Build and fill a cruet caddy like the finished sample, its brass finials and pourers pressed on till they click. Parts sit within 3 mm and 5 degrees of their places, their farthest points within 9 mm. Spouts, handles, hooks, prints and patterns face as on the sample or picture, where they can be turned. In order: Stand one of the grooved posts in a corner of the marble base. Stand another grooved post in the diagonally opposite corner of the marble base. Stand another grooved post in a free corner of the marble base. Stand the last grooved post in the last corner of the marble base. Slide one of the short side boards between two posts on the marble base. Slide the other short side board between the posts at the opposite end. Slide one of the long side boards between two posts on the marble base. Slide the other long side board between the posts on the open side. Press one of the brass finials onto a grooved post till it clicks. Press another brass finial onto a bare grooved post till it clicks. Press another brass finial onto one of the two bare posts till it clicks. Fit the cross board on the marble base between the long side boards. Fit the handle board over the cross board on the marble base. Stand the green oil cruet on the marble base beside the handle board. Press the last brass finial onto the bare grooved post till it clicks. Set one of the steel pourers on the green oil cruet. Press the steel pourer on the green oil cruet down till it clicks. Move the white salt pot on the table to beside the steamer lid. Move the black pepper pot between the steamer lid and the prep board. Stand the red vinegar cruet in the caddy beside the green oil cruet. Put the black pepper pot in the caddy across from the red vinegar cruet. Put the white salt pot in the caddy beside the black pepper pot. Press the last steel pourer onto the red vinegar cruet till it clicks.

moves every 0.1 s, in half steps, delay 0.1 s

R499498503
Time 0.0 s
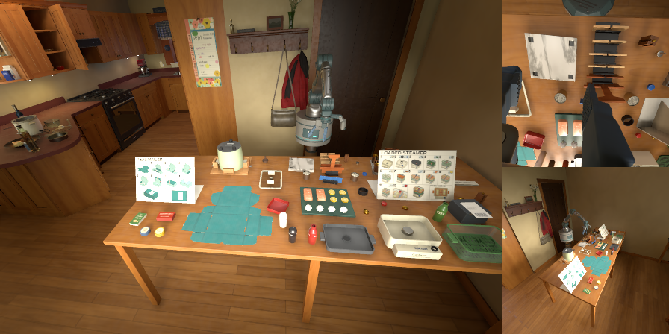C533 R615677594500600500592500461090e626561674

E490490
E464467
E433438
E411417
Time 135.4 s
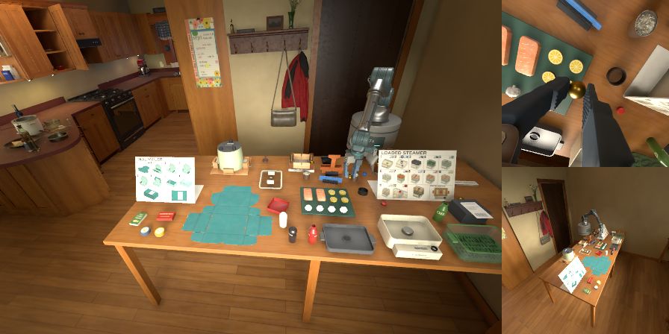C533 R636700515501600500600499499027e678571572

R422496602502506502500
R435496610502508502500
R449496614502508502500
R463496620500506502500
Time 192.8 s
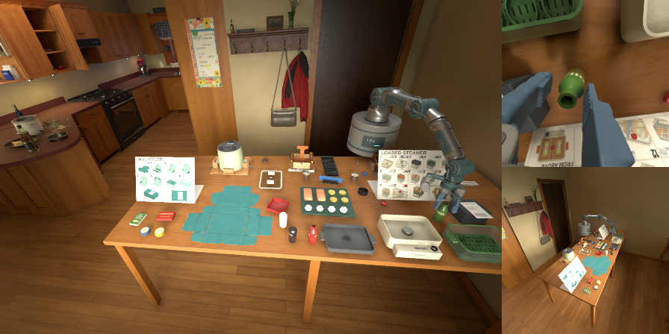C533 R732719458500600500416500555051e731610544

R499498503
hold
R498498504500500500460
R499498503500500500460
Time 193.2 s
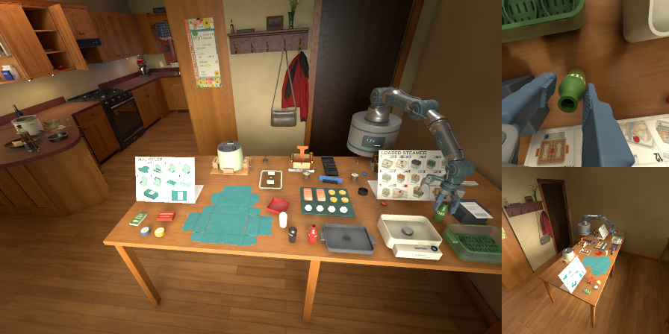C533 R732720458500600500416500555048e731612544

R498498504500500500490
R499498506499500498490
R499498506499500498490
R501498504500500500500
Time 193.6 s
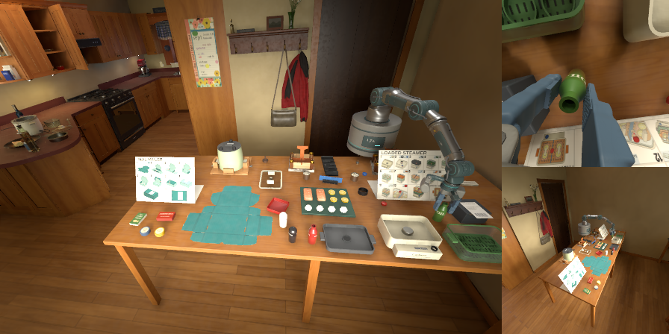C533 R732720458500600500416500555040e731612544

hold
hold
hold
hold
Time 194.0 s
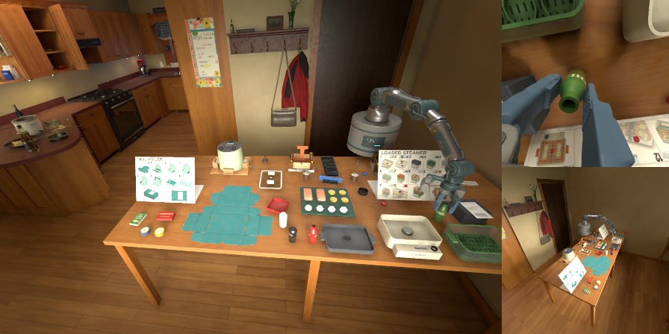C533 R732720458499600500416500555040e731612543

hold
R499480503
R499462503
R498434504
R499418506
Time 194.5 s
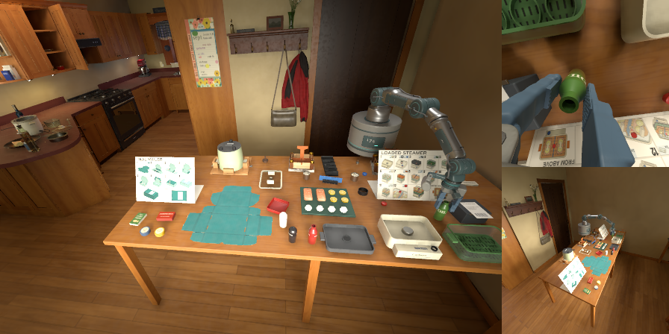C533 R732714458500600500416500555040e731606544

R498398504
R499390503
R499384503
R501386504
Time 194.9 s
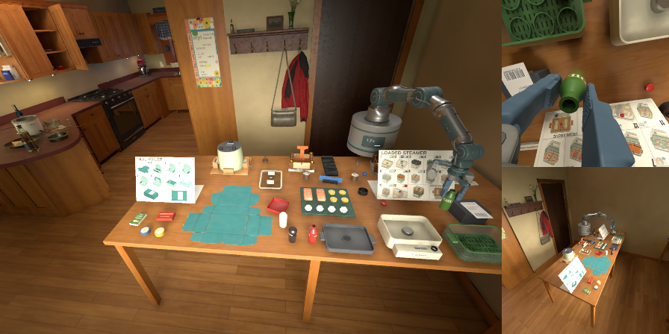C533 R732692458500600500416500555040e731591547

R498390504
R498400504
R498420504
R501440504
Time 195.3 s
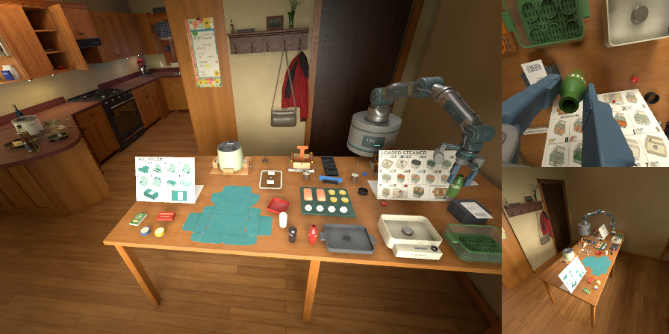C533 R732672458500600500416500555040e731582551

R501466504
R499484503
hold
hold
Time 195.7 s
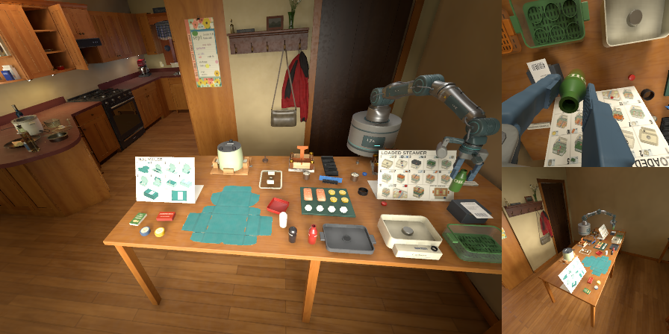C533 R732668458500600500416500555040e731580551

hold
B495495500
B486486500
B476476500
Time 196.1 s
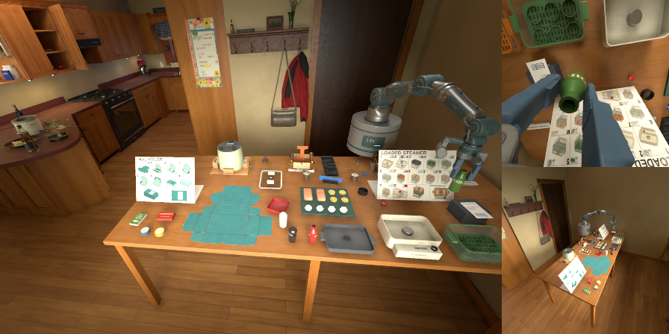C533 R732669459500600501416499555040e730580552

B468467499
B461460499
B457456499
B455455500
